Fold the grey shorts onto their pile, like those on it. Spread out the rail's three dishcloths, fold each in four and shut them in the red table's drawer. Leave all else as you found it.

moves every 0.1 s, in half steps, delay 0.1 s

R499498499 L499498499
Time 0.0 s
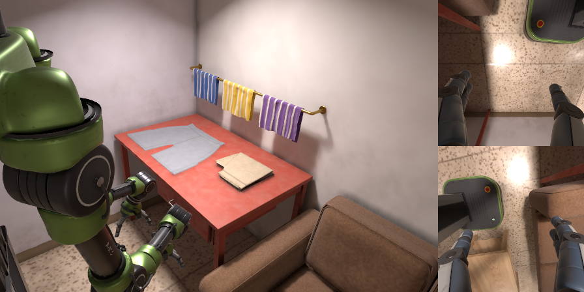C528 R455734441500600500583500556126t500425646i512574647m488574647e445659370 L411744506500600500417500444126t500575645i512426647m488426647e380661447

E510494
E535480
R500500497 E568462
E597446
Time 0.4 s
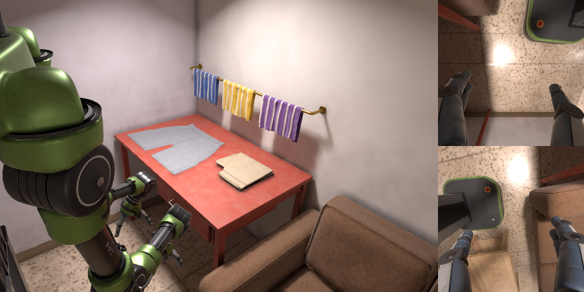C528 R455734441500600500583500556126t500425646i512574647m488574647e445659370 L411744506500600500417500444126t500575645i512426647m488426647e380661447

E610438
E602442
E575457
hold
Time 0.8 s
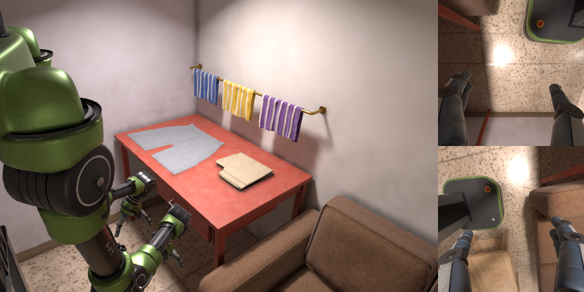C528 R455734441500600500583500556126t500425646i512574647m488574647e445659370 L411744506500600500417500444126t500575645i512426647m488426647e380661447

hold
hold
hold
hold
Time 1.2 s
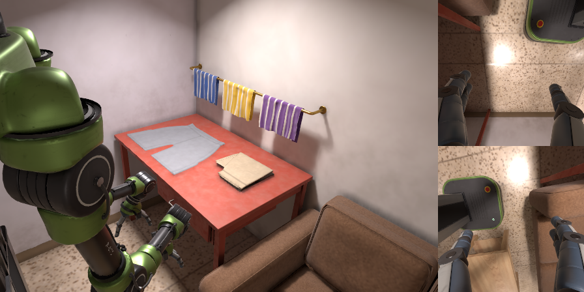C528 R455734441500600500583500556126t500425646i512574647m488574647e445659370 L411744506500600500417500444126t500575645i512426647m488426647e380661447

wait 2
R506496499504498499500t500508500i500492500m500492500 L508494497502504498500t500492500i500509500m500509500
R514494500508498499500t500512500i500488500m500488500 L516490496501510496500t500488500i500512500m500512500
R525494505514494498500t500511500i500489500m500489500 L527488492501518494500t500489500i500511500m500511500
R535492508520492499500t500510499i500490499m500490499 L537486487501524492500t500489500i500511500m500511500
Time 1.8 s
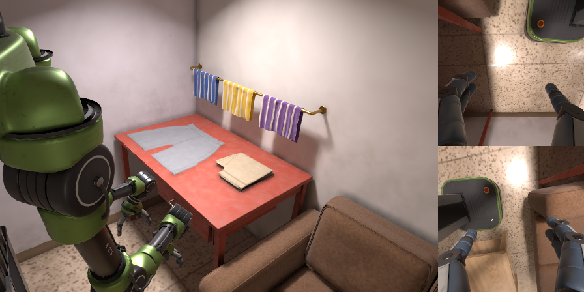C528 R456734441500600502582499557113t500434646i512564647m488564647e445659370 L413743506501600500415501447113t500566646i512436647m488436647e380661447

R548490510526488499500t500511500i500489500m500489500 L550484483500532488500t500489500i500511500m500511500
R558486509530486496500t500511500i500489500m500489500 L562480478498540486500t500489500i500511500m500511500
R564482508531482494500t500512500i500488500m500488500 L567476473498546486500t500489500i500511500m500511500
R565480506531480492500t500511500i500489500m500489500 L569474469498550486500t500489500i500511500m500511500
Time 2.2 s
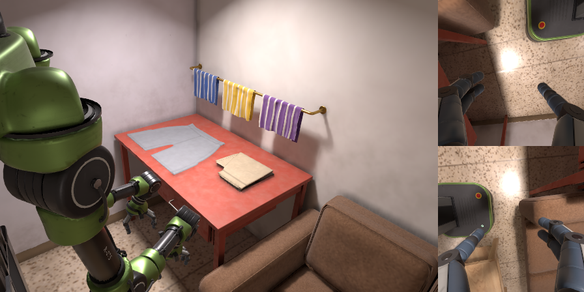C528 R465732443500598518578488562087t500447646i512552647m488552647e445660366 L422741503508600499406507465088t500553646i512448647m488448647e380661446

R567476501533480490500t500511500i500489500m500489500 L566474463498550486500t500489500i500511500m500511500
R566474498531480490500t500503500i500498500m500498500 L565474459498552486500t500499500i500501500m500501500
R563472492529478488500t500511499i500491499m500491499 L563472456498552486500t500490499i500508499m500508499
R565472490528476486500t500502500i500499500m500499500 L561472454498552486500t500499500i500501500m500501500
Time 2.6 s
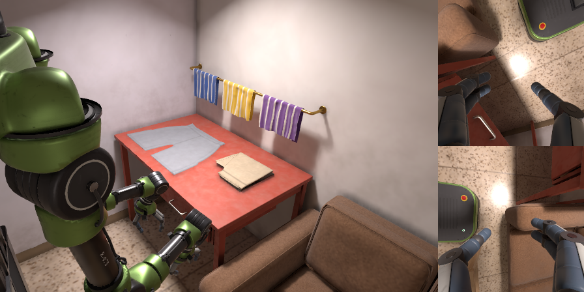C528 R477728444502593537569472567068t500457646i512542647m488542647e445661362 L435736496515599494401515496070t500544646i512457647m488457647e380661445

R560472482526476485500t500512498i500491499m500491499 L556472450498550486500t500489498i500508499m500508499
R560470478524476483500t500499500i500499500m500499500 L554472449498550488500t500499500i500501500m500501500
R557468474522476481500 L549470445499552490500i500501500m500501500
R555468471520476481500 L547470444499552490500
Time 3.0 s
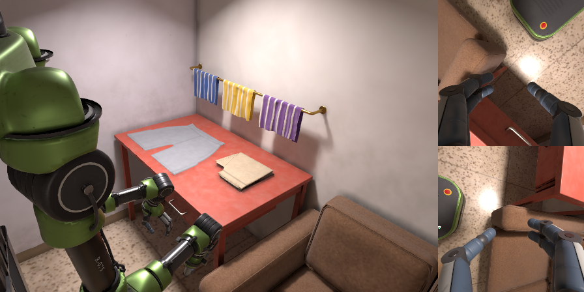C528 R488722442503586552555455571055t500464645i512536646m488536646e444661358 L445731488519597488406522526057t500537645i512463646m488463646e379662443

R554468467518476480500i500502500m500502500 L545470440499552490500t500502500
R552466463516476480500 L543470440499552490500
R547468458513474478500 L536468439499552492500
R544468454511474476500 L532468437499554492500
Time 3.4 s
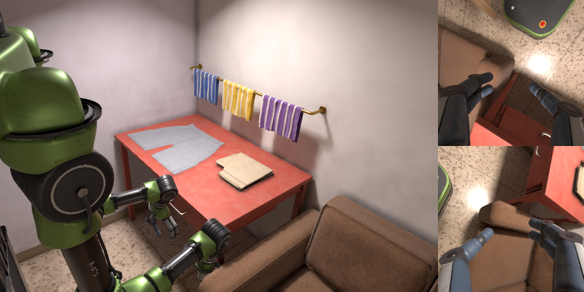C528 R498717436504579561538442572060t500461645i512538646m488538646e442661354 L453726477520596481421527555060t500539645i512462646m488462646e378662442

R542468450509474477500 L530468436499554492500
R539470447507474477500 L526470436499552494500
R537470445505474477500 L524470434499552494500
R533472441503474475500 L522468435501552494500
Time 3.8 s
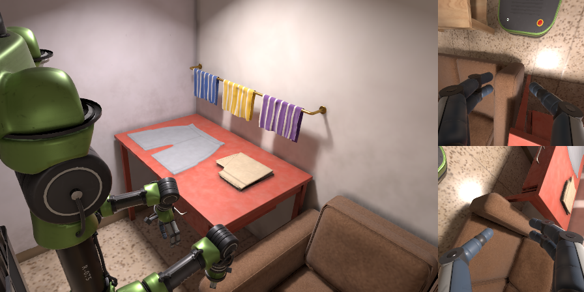C528 R506711428503575567517434573060t500461645i512538646m488538646e439662351 L459720466516596475444529577060t500539645i512462646m488462646e377662442

R530472438499474476500 L518468435501554494500
R526472434497474476500 L514468436503552494500
R523472430495474476500 L510468436503552494500
R521474427493474477500 L508468436503552496500
